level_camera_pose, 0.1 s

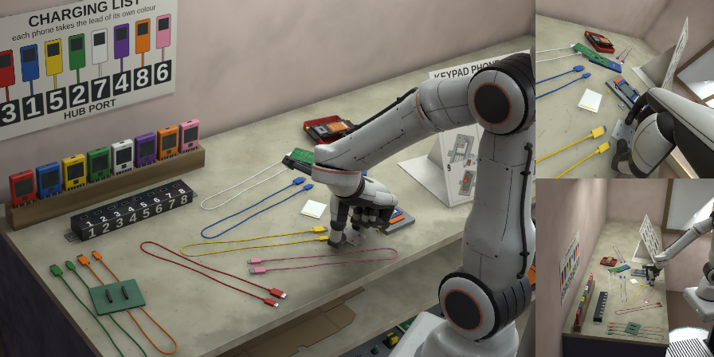R 265 1140 1461, 1 100 1, 61 -1 79, 21, tips 24 37 155, 24 95 157, 9 63 92, -14 60 82, -31 59 74. Camera 1139, 5 57 82, 100 -8 0
R566785615501600501561499579021t500500500i500500500m500500500r500500500l500500500

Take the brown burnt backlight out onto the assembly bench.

Rt500499499l501500500
